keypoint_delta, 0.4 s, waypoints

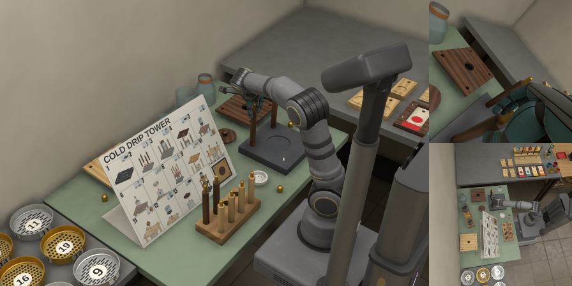R 123 1065 1464, 0 100 0, 52 0 86, 26, tips 12 20 104, 20 59 105, 6 59 105. Base. Camera 1237, 0 63 77, 100 1 0

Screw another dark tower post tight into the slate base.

R499500499539501491464501509t500499500i500500500m500500500 B500500500
